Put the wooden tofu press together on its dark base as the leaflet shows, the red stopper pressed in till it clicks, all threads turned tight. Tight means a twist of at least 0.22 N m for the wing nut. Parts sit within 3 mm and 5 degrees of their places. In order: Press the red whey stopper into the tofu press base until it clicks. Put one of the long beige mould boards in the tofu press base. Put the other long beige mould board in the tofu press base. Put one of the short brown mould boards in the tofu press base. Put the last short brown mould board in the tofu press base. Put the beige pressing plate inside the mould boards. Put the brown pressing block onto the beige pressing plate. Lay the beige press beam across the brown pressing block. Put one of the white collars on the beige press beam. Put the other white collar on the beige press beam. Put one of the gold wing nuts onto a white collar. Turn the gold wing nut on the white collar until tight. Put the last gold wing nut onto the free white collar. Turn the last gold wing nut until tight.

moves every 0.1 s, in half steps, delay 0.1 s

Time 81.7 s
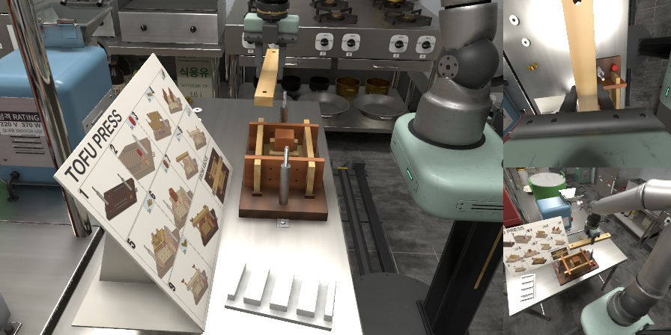C533 R514587470500600500599500489035e591483485

R525512410500494500500
R520514409
R513516414498496500500
R510514434498496500500
R504508457500496500500
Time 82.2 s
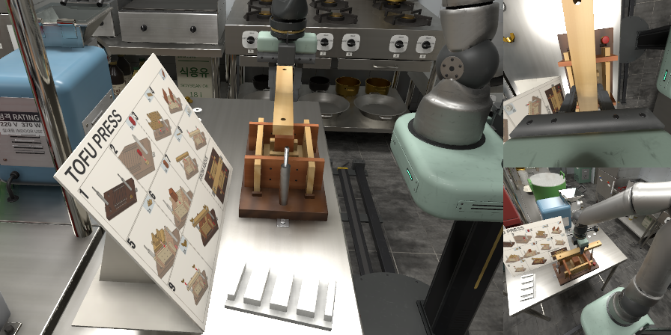C533 R519591447500600500600500493035e587483478

R501504478
hold
hold
hold
hold
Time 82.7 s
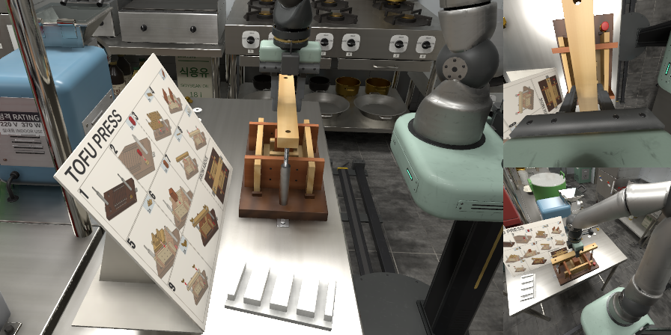C533 R519592442500600500600500495035e586483478

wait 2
R500508500
R502516500
R502520500
R502518500
R500510500
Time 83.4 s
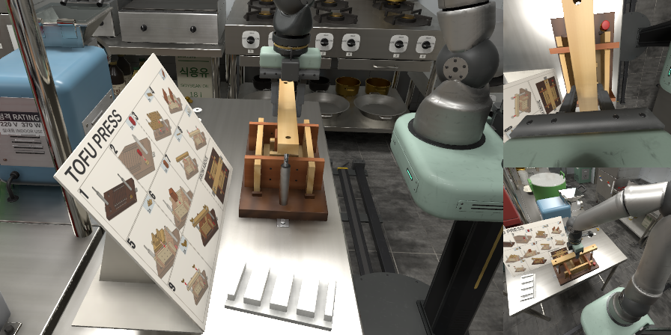C533 R519596442500600500600500495035e583484479

hold
hold
R500512500
R500526500
R500534500
R500534500
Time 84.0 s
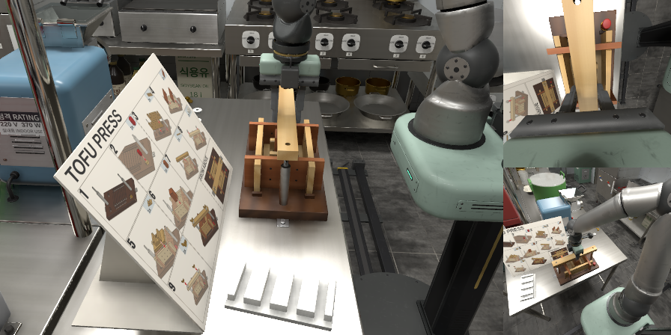C533 R519600442500600500600500495035e579486481

R500526500
R500516500
R500506500
hold
hold
